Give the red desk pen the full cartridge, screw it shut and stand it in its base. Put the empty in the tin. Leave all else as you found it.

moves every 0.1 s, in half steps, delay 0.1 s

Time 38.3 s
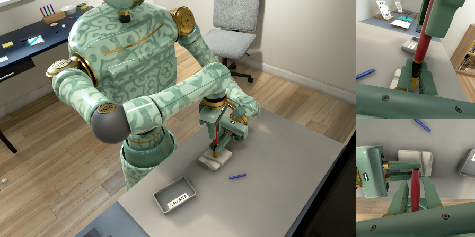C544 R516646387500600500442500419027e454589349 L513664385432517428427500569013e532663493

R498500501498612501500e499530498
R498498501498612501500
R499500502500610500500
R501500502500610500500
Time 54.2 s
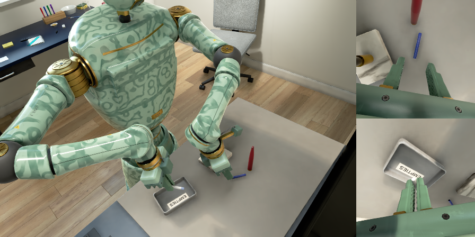C544 R478664351529596495517500598006e395596333 L524667365534594507518500402040e531603428

R502508501 L504508501
R503520503 L509518502
R503536505 L516532504
R505546503 L520540505e506514507
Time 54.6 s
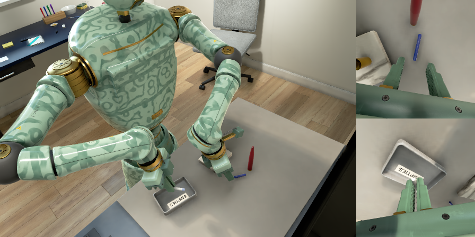C544 R479667352529596495518500598006e396597333 L526670365534594506518500402040e531605428

R502544501 L518538506
R501534502 L513528503
R499522502 L507518502
R500510500 L502508501
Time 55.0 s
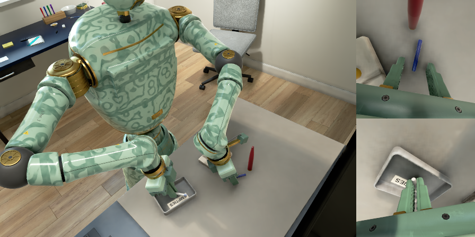C544 R479676352529596495517500598006e398602333 L529678366534594506518500402040e532608429

R500504500
hold
hold
R499498502500500500510 L498500501500502500460
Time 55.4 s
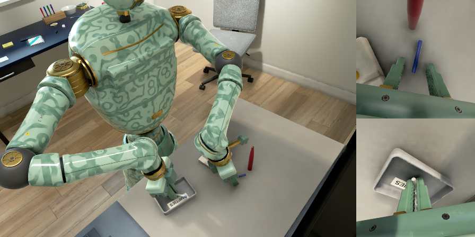C544 R480677352529596495518500598006e398602333 L529678366534594506518500402040e532609429

hold
hold
hold
hold
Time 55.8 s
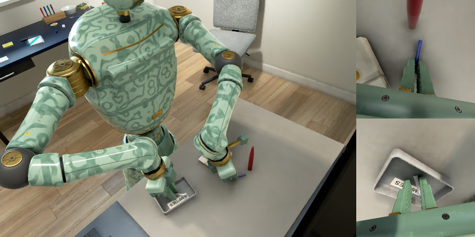C544 R479676352529596495518500598016e398602333 L529678366534594506517500401006e532609429

hold
hold
hold
L501498502
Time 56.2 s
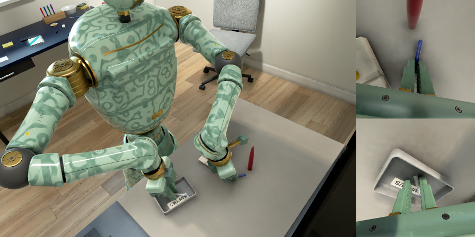C544 R479676352529596495518500598016e398602333 L529678366534594506517500401006e532609429

hold
hold
hold
hold
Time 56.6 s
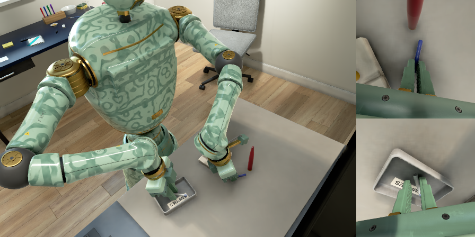C544 R479676352529596495518500598016e398602333 L529678366534594506517500401006e532609429

hold
hold
hold
hold
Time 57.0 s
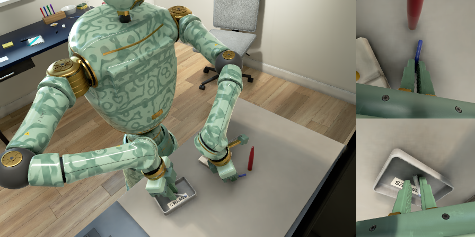C544 R479676352529596495518500598016e398602333 L529678366534594506517500401006e532609429

R500488500 L500488500498498501500
R500476500502502499500 L498476501495498503500
R501462504511514495500 L496462501487494512500
R504454509522528490534 L495452503479490522500
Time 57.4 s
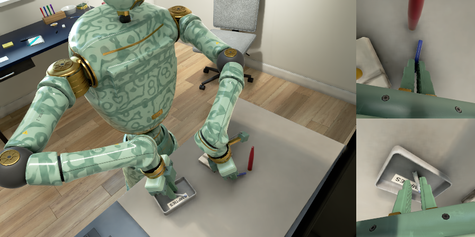C544 R479673352529596496519498598016e397601333 L529675366532595504518498402006e533608430

R513454517537544484500 L490444511467486533500
R518462528551556481500 L486446518460482544500
R525474539560560482500 L487448528457480550500
R529482546566560485500 L486450535458480552500
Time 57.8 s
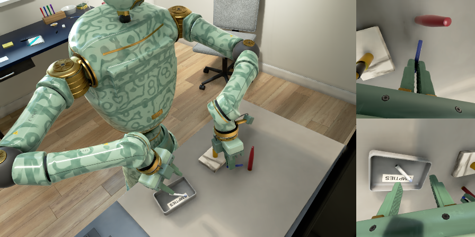C544 R482664356542590512549466580050e391602334 L527664368506598481532480407006e549608443

R531488550569560488500e483524506 L484452541461480556500
R532492552573556494500 L482454544466482559500
R531494550576552499500 L482454544468484560500
R530494550577548503500 L482454544470484561500
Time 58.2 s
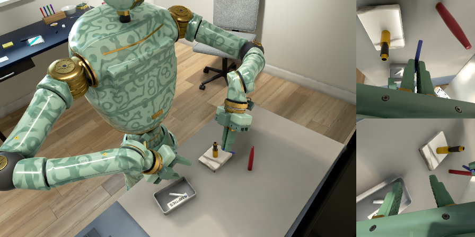C544 R489662367558574534570433526050e387608335 L523654377473585454554474420006e560622466

R530494552580544506500 L481456544471488563500
R530494550583540509500 L478460541473490565500
R527494549584534513500 L476472529477494562500
R527492549585528517500 L475486517481496554500
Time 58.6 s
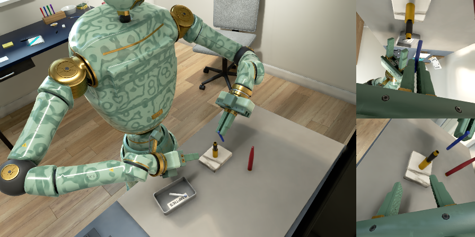C544 R496661377568551552572442463050e388617337 L519644386446555436570488430006e558637486

R527492547584522520500 L483498505487498538500
R524492543582516520500 L489502499493498522500
R519494534564512516500 L493502498496500509500
R513494526546506511500
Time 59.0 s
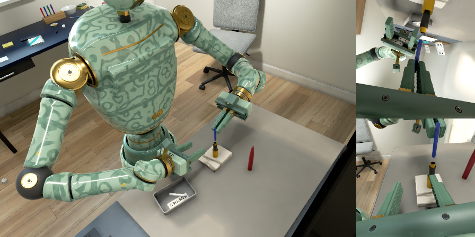C544 R502660387572525565569487429050e391630341 L515644387436535432573500432006e551647493

R505496513524502506500
hold
hold
hold
R507500496
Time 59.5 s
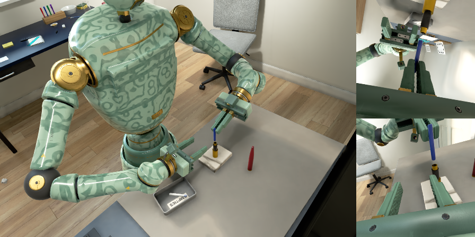C544 R503659389572517567568501427050e393635344 L515644387435534432573500431006e550648493

R516502492498500501492
R529506486
R541510483
R546510494
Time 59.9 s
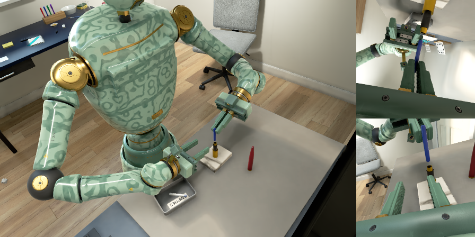C544 R506660387572518567568500427042e396636344 L515644387435534432573500431006e550648493

R547510506
R539510515
R529506517
R516502512
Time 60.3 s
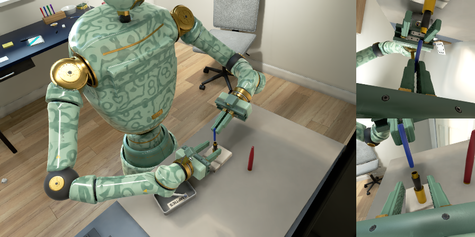C544 R516662387572518567568500427042e405639345 L515644387435534432573500431006e550648493

R506500507
hold
hold
L501502502
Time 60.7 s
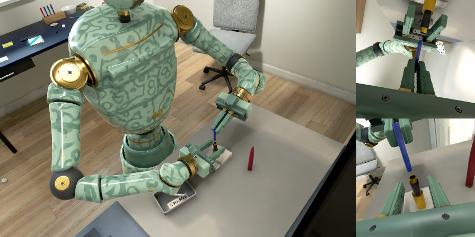C544 R518663389572518567568500427042e408639345 L515644387435534432573500431006e550648493

L501504502
L501508502
L500512500
L500512500
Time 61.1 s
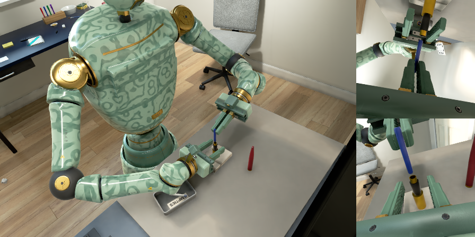C544 R518663389572518567568500427042e408639345 L515645387435534432573500431006e550648493

L500512500
L501514502
R500500500499500498466 L499516502
L500518500
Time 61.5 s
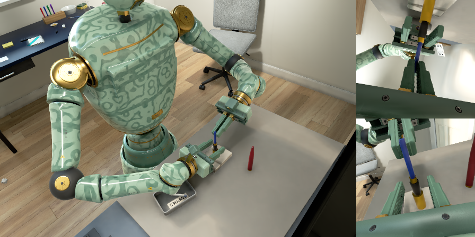C544 R518663389572518567568500427039e408639345 L516648387435534432573500431006e549649494

R498498499 L500520500
L500526500
L499530498
L499532498
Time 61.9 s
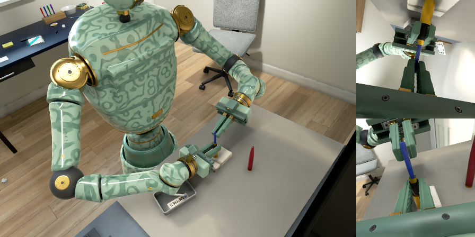C544 R518663389572518567568499427013e408640346 L515649387435531431572499431006e548650495

R498498499502500499500
hold
hold
L502516499
L502508499
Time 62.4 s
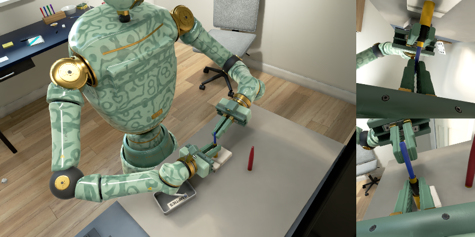C544 R518663389573517567568500426013e408640346 L515650387434530431572499431006e547651495

L502500499
L501494502
L502492501
hold
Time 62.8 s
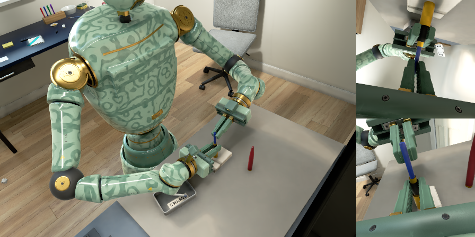C544 R518663389572517567568500427013e407640346 L515650387435534432572500431006e548650494

hold
hold
L502496501500500500530
hold
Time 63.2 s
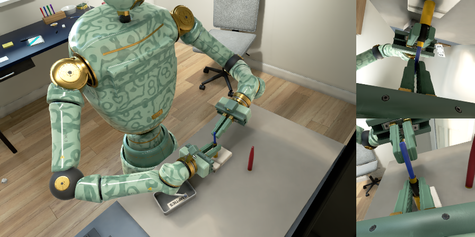C544 R518662389572517567568500427013e407640345 L515649387435534432572500431007e549650494

hold
hold
L501496504
L506492509503498497500
L514484513512498491500
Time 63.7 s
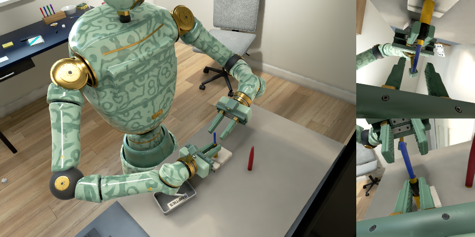C544 R518663389572517567568500427013e407640346 L516649387435534432572500431036e549649494

L521474515523498484500
L528466505535498474500
L533466491545498468500
L540470477551496464500
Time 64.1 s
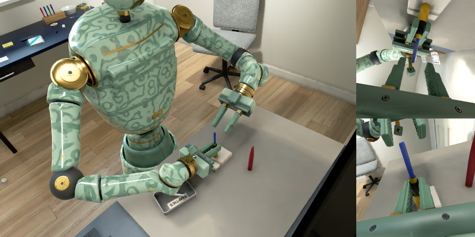C544 R518663389572517567568500427013e407640346 L520644389441552438574502433036e557640491

L543480468550494462500
L548490463552494460500
L550502462551494458500
L550514462549492458500
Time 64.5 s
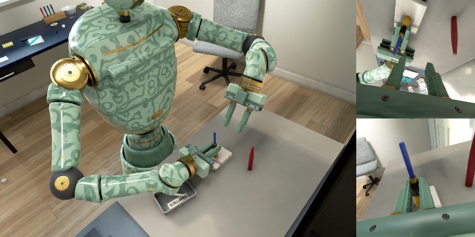C544 R518663389572517567568500427013e407640346 L530640383463584462578506437036e564616471

L549522465545492459500
L543522468540494463500
L531518477530496472500
L517512487518496483500
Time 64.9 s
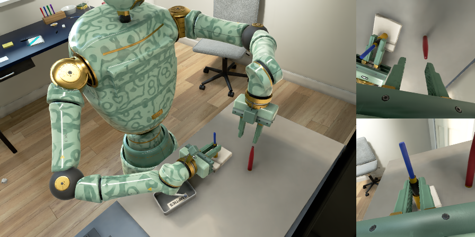C544 R518663389572517567568500427013e407640346 L541644375492599492583502444036e556598450

L507506494508498492500
hold
hold
hold
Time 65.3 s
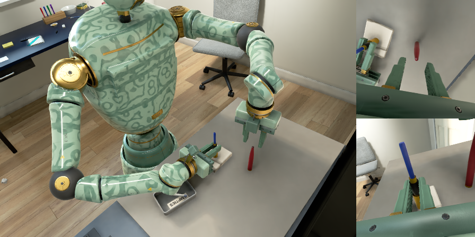C544 R518663389572517567568500427013e407640346 L544645374500600501584501445036e552595445

hold
L501510502
L502522501
L503542503
L503558503
